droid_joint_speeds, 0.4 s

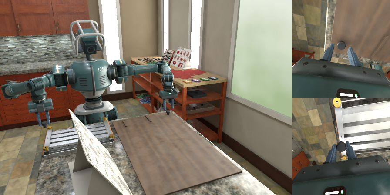R joints 88 55 -74 94 -89 105 -145, 480 -301 1046, -1 1 -100, -8 100 1, 28. L joints 105 83 -105 104 -89 89 20, 395 447 975, 0 0 -100, -1 -100 0, 44. Torso joints 403. Base. Camera 1627 -129 1524, -89 31 -33, 33 94 -3

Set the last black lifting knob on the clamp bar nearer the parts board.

[0.00, 0.00, 0.00, 0.00, 0.00, 0.00, 0.00, 1.00, -0.12, -0.01, -0.05, -0.01, -0.05, -0.16, 0.00, 0.60, 0.000, 0.000, 0.000, 0.000]
